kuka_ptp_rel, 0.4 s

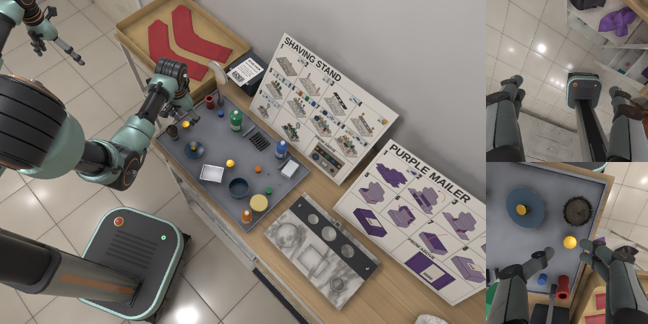R joints 8 -5 78 -4 -87 -76, 462 -204 73, 0 0 -100, 22 98 0, 38, tips 0 -28 145, 12 27 146, -12 27 146. L joints 14 -1 92 -1 -106 90, 491 232 188, 0 0 -100, 0 -100 0, 126, tips 0 75 145, 12 -74 147, -12 -74 147. Torso joints 918. Base. Camera -39 -587 1032, 39 14 -91, 33 -95 0

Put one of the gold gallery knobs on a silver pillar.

R: PTP_REL {A1 0.36, A2 -0.37, A3 -0.71, A4 -0.61, A5 0.21, A6 -0.35}
R: GRIP(38.1)
L: PTP_REL {A1 0.03, A2 0.12, A3 -0.09, A4 0.15, A5 0.04, A6 0.02}
